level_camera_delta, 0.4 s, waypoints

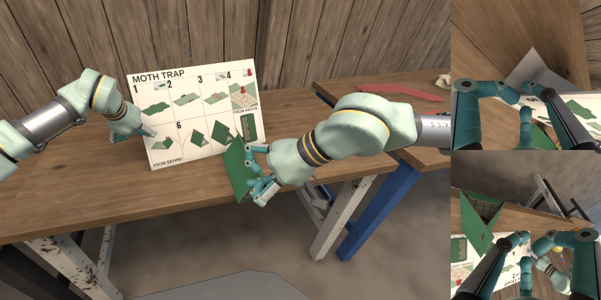R 58 364 321, -57 79 23, -81 -50 -29, 9, tips 0 0 147, 16 10 108, -16 10 108. L -272 403 564, 1 84 54, -16 -54 83, 9, tips 0 0 147, 16 -9 109, -16 -10 109. Base. Camera 513, 0 64 76, 100 0 0

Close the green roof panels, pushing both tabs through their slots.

R500500500500500500501t500501499i500500500m500500500 L560500515500500500501i500500500m500500501 B500500500
